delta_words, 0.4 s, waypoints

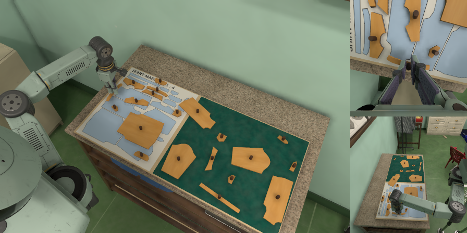R -295 980 798, 0 100 0, -25 0 -97, 11. Base. Camera 1042, -1 84 55, 100 2 0

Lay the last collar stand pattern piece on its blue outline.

R right 27 up 22 away 28 ccw 26 close 11 B499500500
